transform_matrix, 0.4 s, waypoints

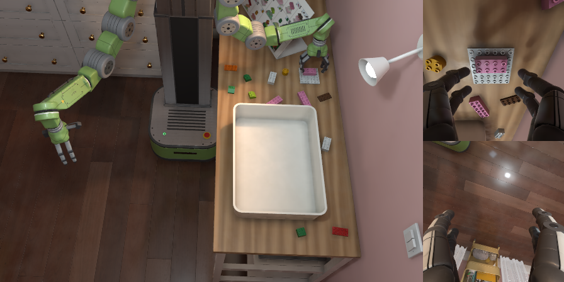R 587 -436 158, 0 0 -100, 94 35 0, 126, tips 18 -74 147, 18 74 147, -18 74 147, -18 -74 147. L 64 630 62, 18 3 -98, 0 100 3, 80, tips 18 48 147, 18 -48 146, -18 -48 147, -18 48 147. Base. Camera 1351 134 1648, -48 1 -88, -3 100 3
right matrix: -0.349 0.937 0.002 0.587 0.937 0.349 0.000 -0.436 -0.001 0.002 -1.000 0.158; gripper: 0.126; thumb: 0.018 -0.074 0.147; index: 0.018 0.074 0.147; middle: -0.018 0.074 0.147; ring: -0.018 -0.074 0.147
left matrix: -0.983 0.003 0.185 0.064 0.008 1.000 0.027 0.630 -0.185 0.028 -0.982 0.062; gripper: 0.080; thumb: 0.018 0.048 0.147; index: 0.018 -0.048 0.146; middle: -0.018 -0.048 0.147; ring: -0.018 0.048 0.147
base: 0.000 0.000 0.000

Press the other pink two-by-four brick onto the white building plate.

right matrix: -0.349 0.937 0.002 0.587 0.937 0.349 0.002 -0.436 0.001 0.002 -1.000 0.158
left matrix: -0.977 0.213 0.004 0.032 0.209 0.954 0.217 0.649 0.043 0.213 -0.976 0.086; gripper: 0.081; thumb: 0.018 0.049 0.147; middle: -0.018 -0.048 0.146; ring: -0.018 0.049 0.147
